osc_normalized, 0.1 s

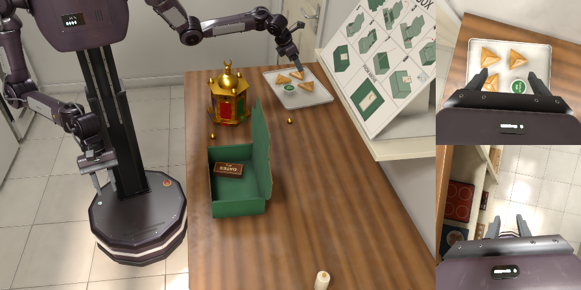R 501 -73 942, 40 1 -92, 0 -100 0, 35. L 129 799 978, 8 46 -89, 99 -13 3, 90. Base. Camera 1338 6 1796, -70 24 -67, 36 93 -4

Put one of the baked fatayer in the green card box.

[0.000, 0.000, 0.000, 0.000, 0.000, 0.000, 0.37, -0.106, 0.062, -0.076, -0.031, 0.009, 0.020, -0.63, 0.000, 0.000, 0.000]
